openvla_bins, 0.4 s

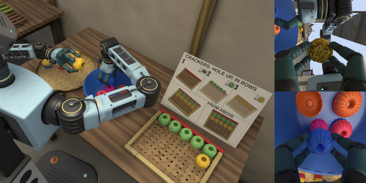R -154 -65 1125, -14 62 77, -46 65 -61, 43, tips 19 -30 131, 19 30 131, -19 29 131, -19 -29 131. L -281 -132 992, 89 32 -32, -2 -69 -73, 38, tips 18 27 131, 19 -28 131, -19 -29 131, -19 29 131. Base. Camera 908, 6 -66 -75

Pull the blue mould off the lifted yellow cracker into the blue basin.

128 145 149 125 132 124 64 128 128 128 128 128 128 128 128 128 128 128 128 128 128 128 128 128 128 54 128 128 128 128 128 128 128 128 128 128 128 128 128 128 128
